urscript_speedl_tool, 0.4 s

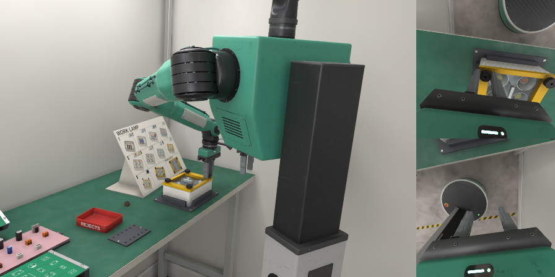R 175 455 1362, 0 100 0, 49 0 87, 56. L 32 541 1515, 0 100 0, -53 0 -85, 24. Base. Camera 635, 1 24 97, 100 -6 0

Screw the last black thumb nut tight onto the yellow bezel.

speedl(in_tool([0.000, 0.000, 0.000, 0.00, 0.00, 0.00]), a=5) # right
rq_move(126) # right
speedl(in_tool([0.000, 0.000, 0.001, 0.01, -0.01, 2.08]), a=5) # left
rq_move(254) # left
set_base([0.000, 0.000, 0.000])
